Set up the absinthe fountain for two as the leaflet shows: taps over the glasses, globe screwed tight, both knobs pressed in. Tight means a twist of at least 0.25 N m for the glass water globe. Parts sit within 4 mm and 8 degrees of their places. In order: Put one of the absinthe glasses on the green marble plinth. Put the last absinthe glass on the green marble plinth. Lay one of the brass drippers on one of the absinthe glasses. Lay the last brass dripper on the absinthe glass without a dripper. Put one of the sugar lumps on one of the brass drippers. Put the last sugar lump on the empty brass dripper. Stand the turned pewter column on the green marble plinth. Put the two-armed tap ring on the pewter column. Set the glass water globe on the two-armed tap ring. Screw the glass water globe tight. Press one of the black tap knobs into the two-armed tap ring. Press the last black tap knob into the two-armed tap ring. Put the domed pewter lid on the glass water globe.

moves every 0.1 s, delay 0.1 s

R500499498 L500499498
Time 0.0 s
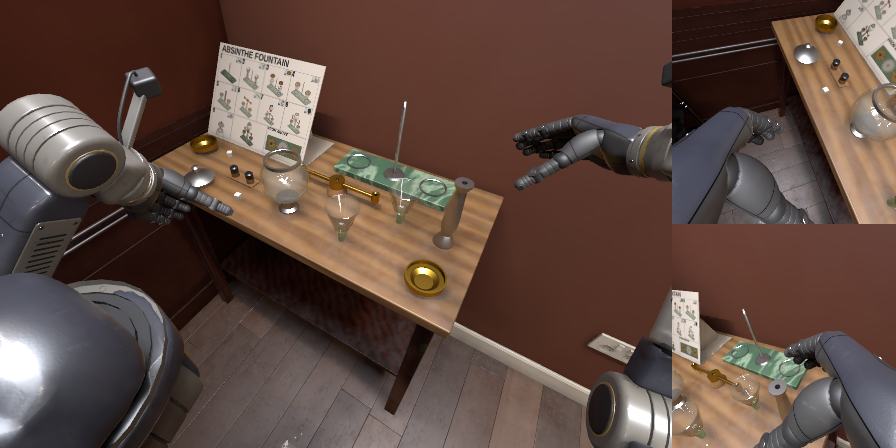C545 R574569358432567531536494593096t515488623i521606624m504606625r487607622l472604602e586600274 L447584349553579532579469447096t515512623i521394624m504394625r487393622l472396602e393588290 E528545

R501498498 L500497499
R501493499e500494500 L501493499e500493501
R501487499e500487500 L501487498e500488500
R500482498e500482500 L500482498e501483500
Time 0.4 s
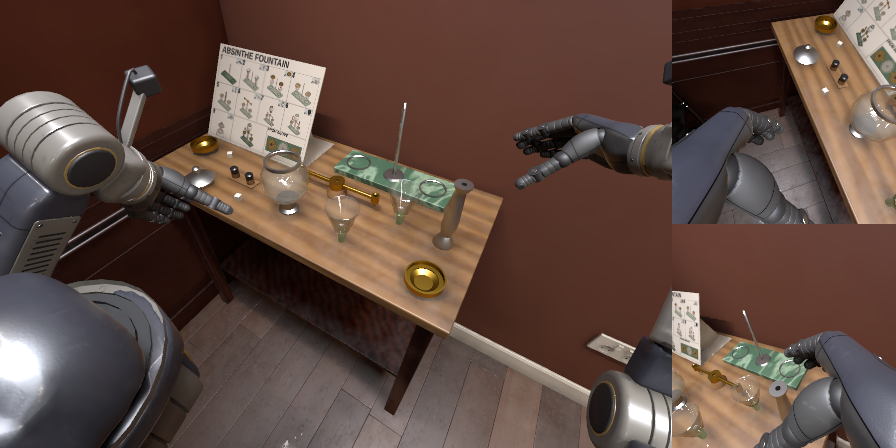C545 R574568358432567531536494593096t515488623i521606624m504606625r487607622l472604602e586601274 L447584349553579531579469447096t515512623i521394624m504394625r487393622l472396602e393589290 E528545

R500478498e500479501 L500477498e500478502
R500474498e501476502 L500474499e499475504
R501475498e501477502 L501475499e500476504
R501478499e500479500 L501478499e500479502
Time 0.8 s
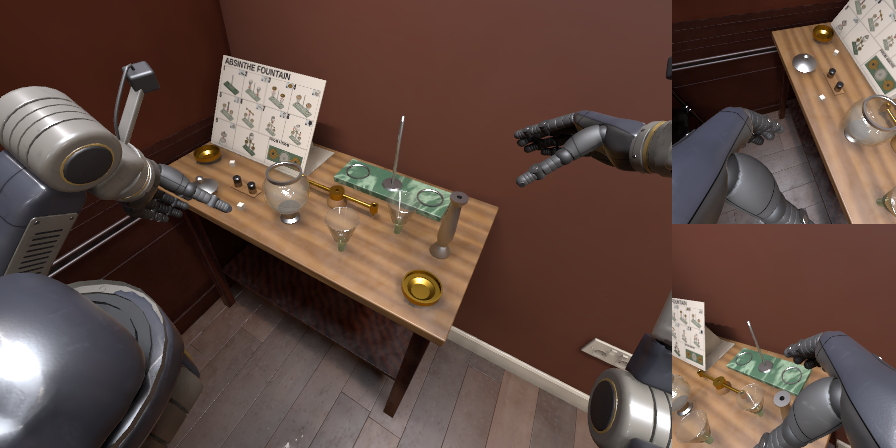C545 R574567358432567530536494593096t515488623i521606624m504606625r487607622l472604602e586600274 L447582350553579532579469447096t515512623i521394624m504394625r487393622l472396602e392588291 E528545

R500479499e500480500 L501479498e500480500
R500480498e500480500 L500479498e500480500
R501479498e500480500 L500479498e500480501
R501480498e500481500 L500481498e501481501
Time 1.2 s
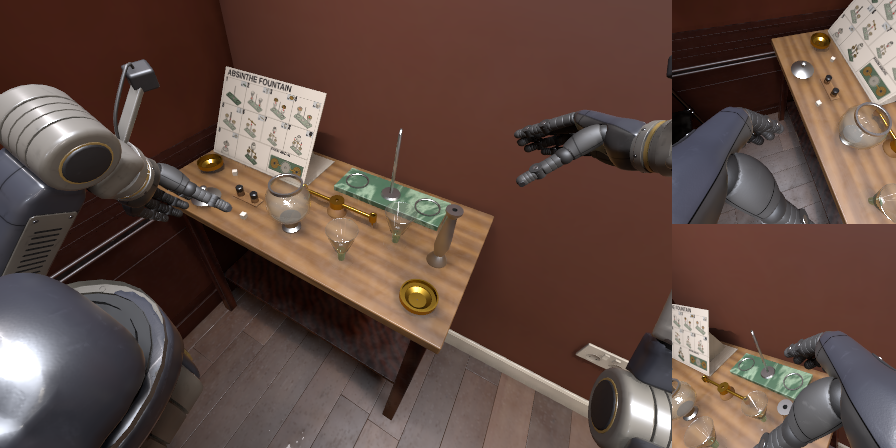C545 R574567358432567530536494593096t515488623i521606624m504606625r487607622l472604602e586600274 L447582349553579531579469447096t515512623i521394624m504394625r487393622l472396602e392588291 E528545

R500481499e500481500 L501481499e501481501
R500480499e500481500 L501480499e500480501
R501480498e500481500 L500480498e500481501
R501481498e500482500 L500481498e500482501
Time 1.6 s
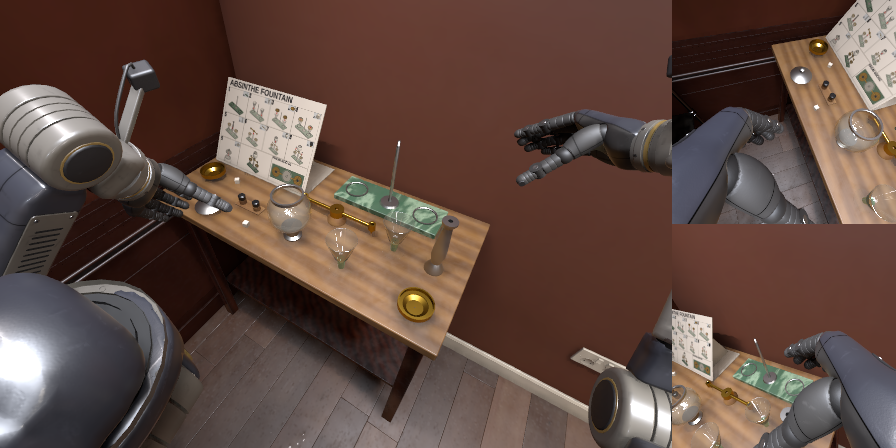C545 R574567358432567530536494593096t515488623i521606624m504606625r487607622l472604602e586600274 L447582349553579531579469447096t515512623i521394624m504394625r487393622l472396602e392588291 E528545

R500482498e500482499 L501482498e501482500
R500481498e500481499 L501480498e501481500
R501480498e499480500 L500479498e500480500
R501482498e499482499 L500482499e500482499
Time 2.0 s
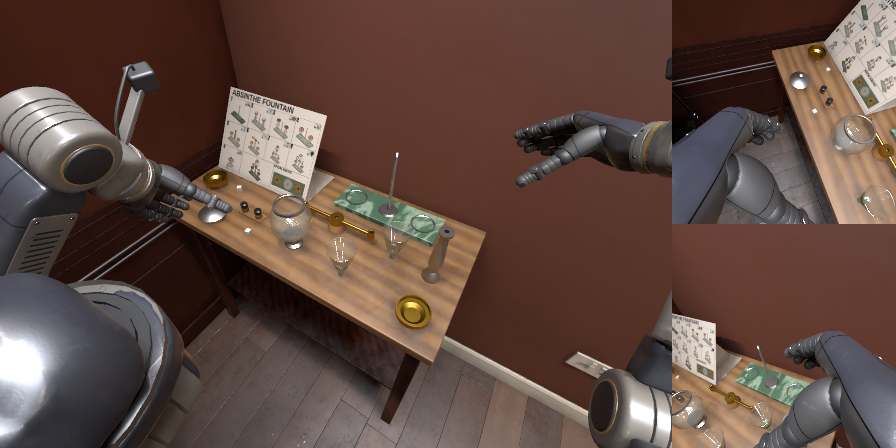C545 R574567358432567531536494593096t515488623i521606624m504606625r487607622l472604602e586600274 L447583349553579531579469447096t515512623i521394624m504394625r487393622l472396602e393588291 E528545

R500487498e499486498 L501487499e501487498
L501493498
hold
R501499499
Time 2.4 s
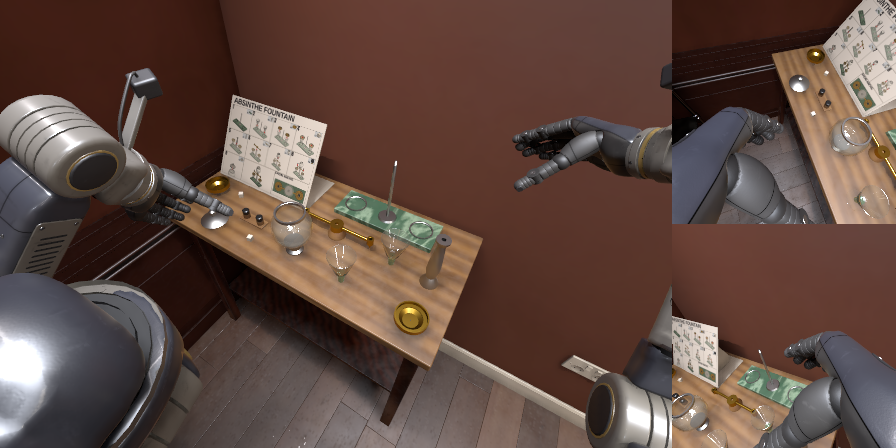C545 R574569358432567530536494593096t515488623i521606624m504606625r487607622l472604602e586600274 L447584349553579531579469447096t515512623i521394624m504394625r487393622l472396602e393589290 E528545

hold
hold
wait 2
L502497500501501500500
L504495502503502500500
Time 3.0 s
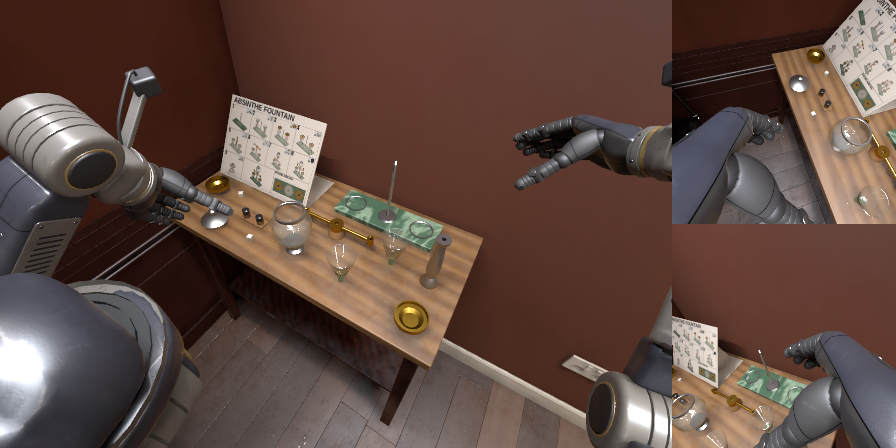C545 R574569358432567530536494593096t515488623i521606624m504606625r487607622l472604602e586600274 L447584349553579531579469447096t515512623i521394624m504394625r487393622l472396602e393588290 E528545

L505493504504502500500e505503509
L507491506504503500500e507505514
L510488508506504500500e508505517
L512486510507505499500e510506519
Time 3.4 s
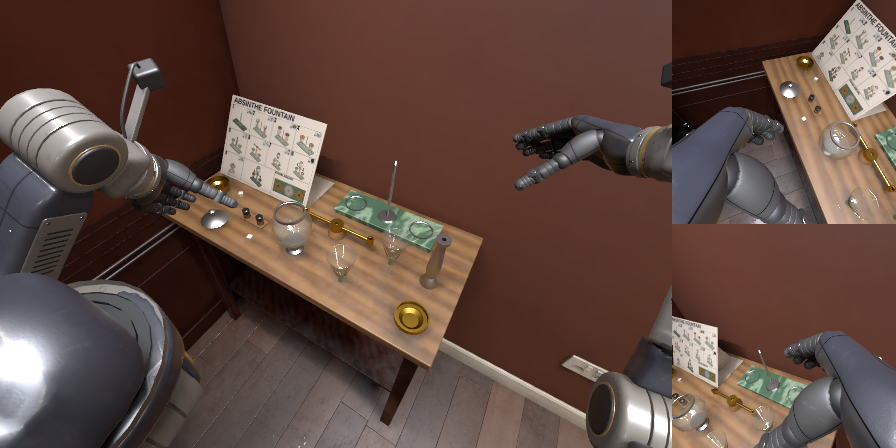C545 R574569358432567530536494593096t515488623i521606624m504606625r487607622l472604602e586600274 L450581352554577534576472442096t515512623i521394624m504394625r487393622l472396602e394590294 E528545

L513484511508505499500e513507521
L515481511509506499500e515507522
L516480511510506498500e518508523
L517479512510506498500e521510526
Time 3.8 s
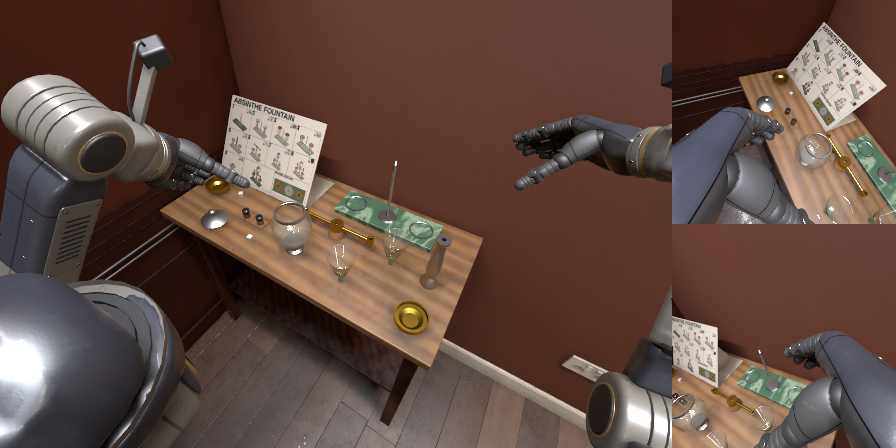C545 R574569358432567530536494593096t515488623i521606624m504606625r487607622l472604602e586600274 L456573358559571538570479432096t515512623i521394624m504394625r487393622l472396602e400592302 E528545

L518478512510506498500e523510527
L519478512511506497500e527511525
L520478511511506496500e531512524
L519479510510506495500e535512523
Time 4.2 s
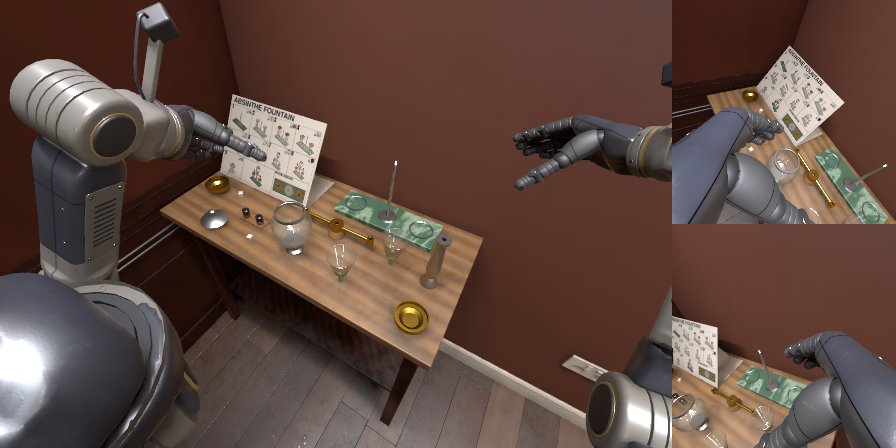C545 R574569358432567530536494593096t515488623i521606624m504606625r487607622l472604602e586600274 L464564364565563543563487423096t515512623i521394624m504394625r487393622l472396602e410596313 E528545

L519481510509505495500e538513522
L519483510508505495500e541513520
L518486510507505495500e544513517
L517491510506504495500e546513512
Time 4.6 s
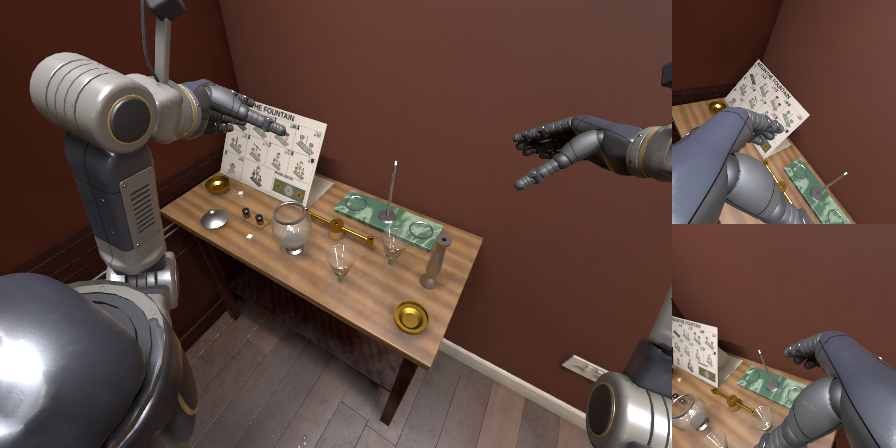C545 R574569358432567530536494593096t515488623i521606624m504606625r487607622l472604602e586600273 L473555370574552544555493417096t515512623i521394624m504394625r487393622l472396602e427601323 E528545

L517494509504503495500e547513509
L518497508503503495500e548511506
L518500508503504496500e549511501
L518502507503505497500e549510497
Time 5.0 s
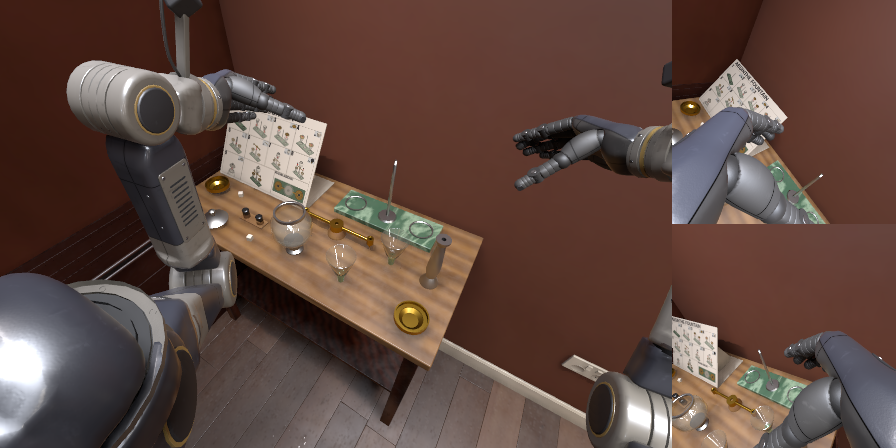C545 R574569358432567530536494593096t515488623i521606624m504606625r487607622l472604602e586600273 L481553374580543542549494413096t515512623i521394624m504394625r487393622l472396602e447607327 E528545

R500499498 L519503505503506498500e548508494
L519504504504507498500e547507491
L518505504505507498500e546505487
L518507503504507499500e545504485
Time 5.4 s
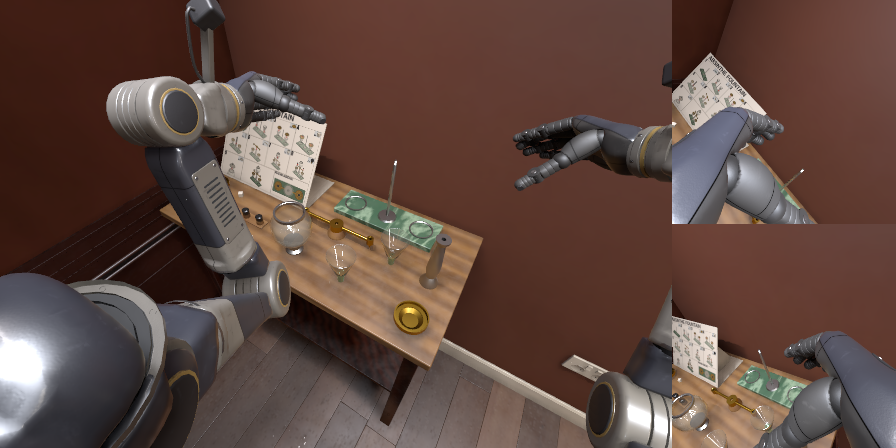C545 R574569358432567530536494593096t515488623i521606624m504606625r487607622l472604602e586600273 L489555377585538536540497408096t515512623i521394624m504394625r487393622l472396602e468610325 E528545

L518511502504507499500e543502482
L517515501504507500500e540503478
L518520501503506501500e537502476
L518524500502506502500e534501474
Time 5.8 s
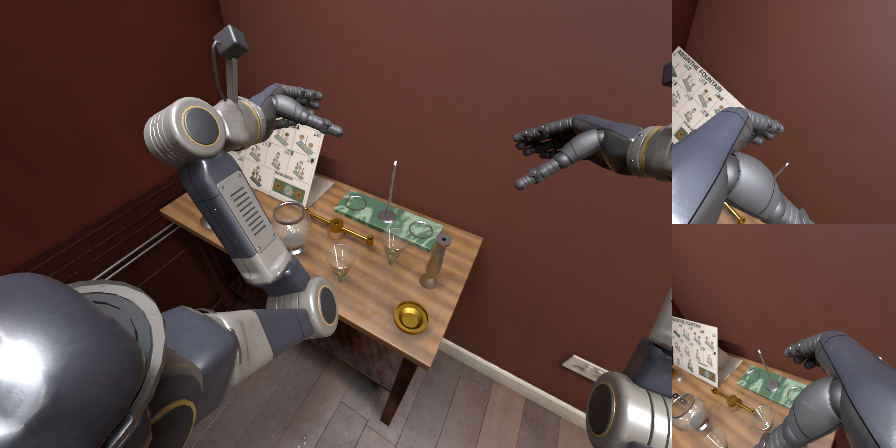C545 R574569358432567530536494593096t515488623i521606624m504606625r487607622l472604602e585600273 L497561378589536528529502404096t515512623i521394624m504394625r487393622l472396602e487612317 E528545

L519528499500506502500e531501473
L519531497500505503500e526501471
L518533495500505505500e524501471
L517534493499505505500e521500472
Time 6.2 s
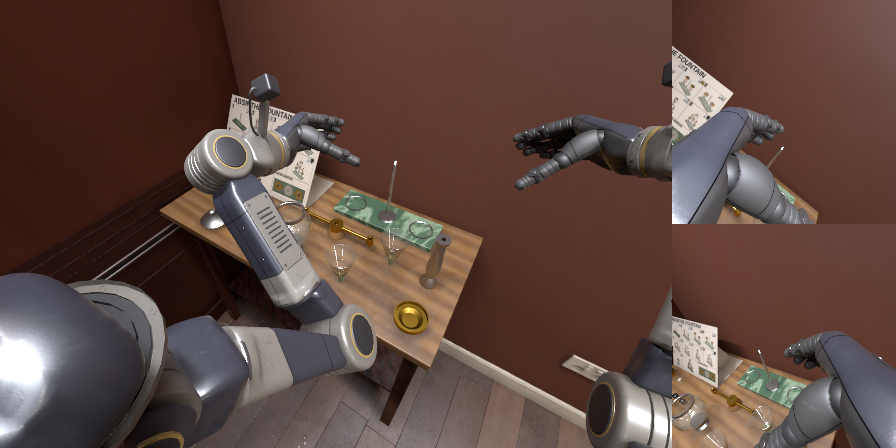C545 R574569358432567530536494593096t515488623i521606624m504606625r487607622l472604602e585600273 L506574378590539520520504402096t515512623i521394624m504394625r487393622l472396602e501612305 E528545

L517535491498505506500e518500473
L516535490498505506500e515500473
L515535489498505506500e512500474
L513533488498505507500e510500476
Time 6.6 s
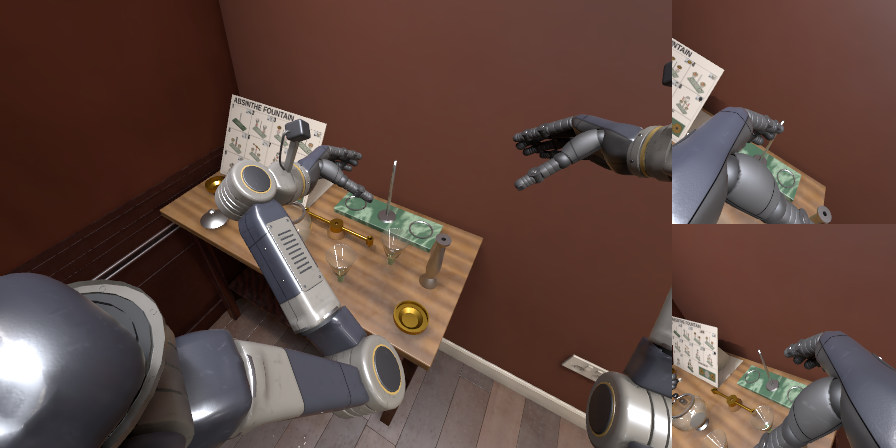C545 R574569358432567530536494593096t515488623i521606624m504606625r487607622l472604602e585600274 L513591374587547512512503401096t515512623i521394624m504394625r487393622l472396602e509612292 E528545

L511531487498505507500e508499479
L509528487498504506500e506500481
L508525487499504505500e505500483
L506522488499504505500e504500485
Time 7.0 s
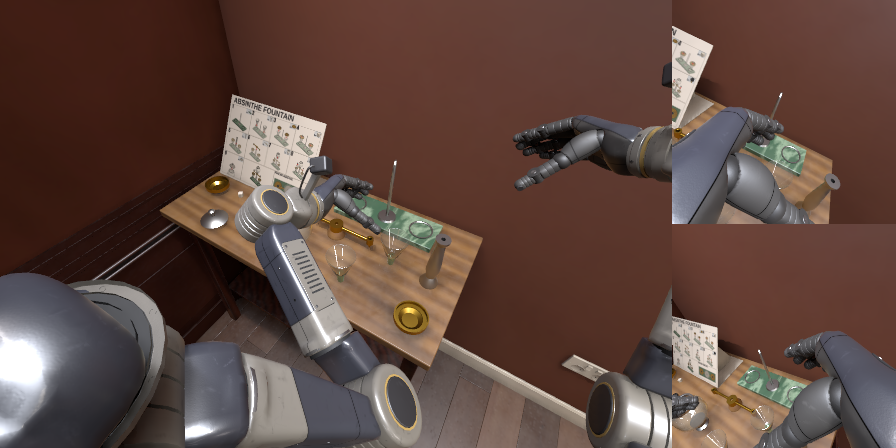C545 R574569358432567530536494593096t515488623i521606624m504606625r487607622l472604602e585600274 L518605368583556505505501400096t515512623i521394624m504394625r487393622l472396602e512612282 E528545

L505519490499503505500e502499488
L504515492499503504500e501500491
L502511493499502502500e501500494
L501507495500501501500e501499496
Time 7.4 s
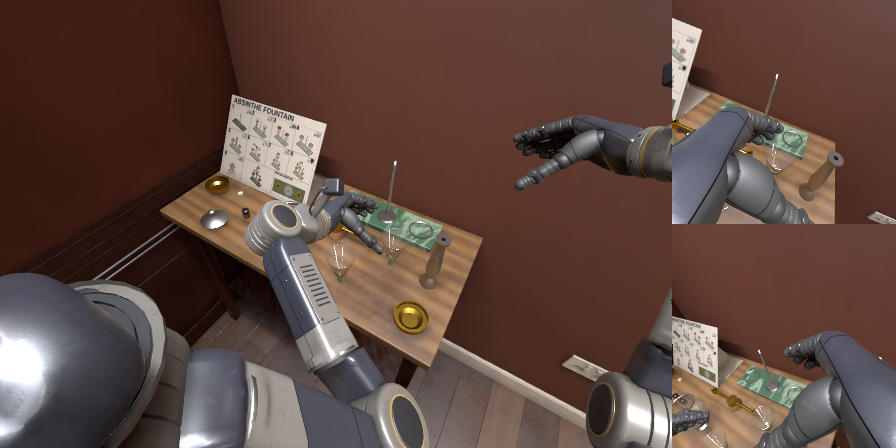C545 R574569358432567530536494593096t515488623i521606624m504606625r487607622l472604602e585600274 L520613364579561500500500400096t515512623i521394624m504394625r487393622l472396602e513613276 E528545

L501502497500501501500
hold
hold
hold
hold
